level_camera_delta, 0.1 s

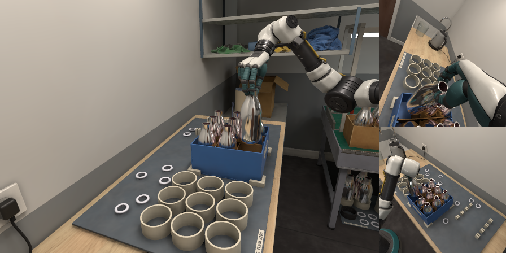R 198 173 742, -15 98 -16, -66 -22 -71, 27, tips 16 23 125, 24 64 125, 6 66 125, -10 43 56, -22 42 51. Base. Camera 1409, -2 36 93, 100 5 0

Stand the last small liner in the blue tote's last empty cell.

R500500500500500500485t501520495i499492498m499490496r500499500l501499501 B500500500
